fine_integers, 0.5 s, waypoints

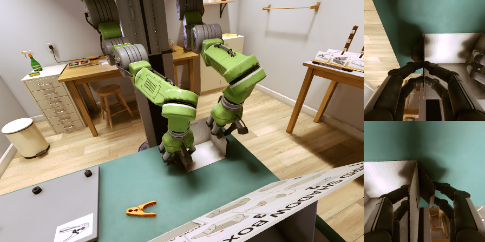R 566 -85 37, -32 0 -95, 1 -100 0, 29, tips 18 -22 147, 18 23 147, -18 23 147, -18 -23 147. L 573 78 91, -37 2 -93, -3 -100 -1, 0, tips 18 4 146, 18 -8 146, -18 -7 146, -18 5 145. Base. Camera 975 -194 467, -78 27 -56, 37 93 -7
56629,-8483,3653,30964,145,-5096,2900,1846,-2244,14677,1842,2256,14660,-1842,2319,14676,-1842,-2324,14669,57317,7813,9149,-30729,496,5946,0,1841,395,14590,1842,-760,14623,-1842,-655,14569,-1842,506,14533,0,0,0

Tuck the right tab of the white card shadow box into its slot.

56661,-7597,3663,30967,133,-5094,1074,1847,-1200,14685,1842,1324,14662,-1842,1336,14690,-1842,-1393,14670,57378,7788,9042,-30742,482,5858,0,1841,-1701,13250,1842,2375,12662,-1842,2336,12676,-1842,-1999,13037,-2,3,2
